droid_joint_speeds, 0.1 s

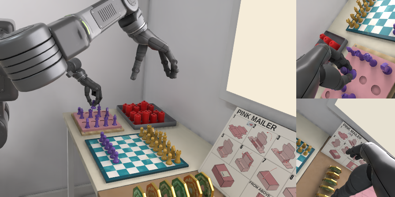R joints 110 76 -84 116 -100 80 -139, 433 -343 412, 5 0 -100, 100 0 5, 96, tips 15 -12 123, 21 106 124, 4 106 125, -13 107 122, -28 104 102. L joints 15 64 -28 119 56 -53 11, 410 274 128, 4 -2 -100, -87 49 -5, 4, tips 16 -37 124, 23 -56 126, 6 -56 126, -10 -41 57, -21 -41 52. Torso joints 374. Base. Camera 88 -1032 565, 42 86 -28, 91 -42 7

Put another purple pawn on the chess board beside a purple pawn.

[0.00, 0.00, 0.00, 0.00, 0.00, 0.00, 0.00, 0.00, 0.000, 0.000, 0.000, 0.000, 0.000, 0.000, 0.000, 0.000, 0.000, 0.000, 0.000, 0.000, 0.000, 0.000, 0.000, 0.32, -0.70, -0.35, 0.21, -0.71, -0.64, 0.48, 1.00, 0.000, 0.000, 0.000, 0.000, 0.000, 0.000, 0.000, 0.000, 0.000, -0.011, -0.010, -0.013, -0.003, -0.010, -0.006, 0.000, 0.000, 0.000, 0.00]
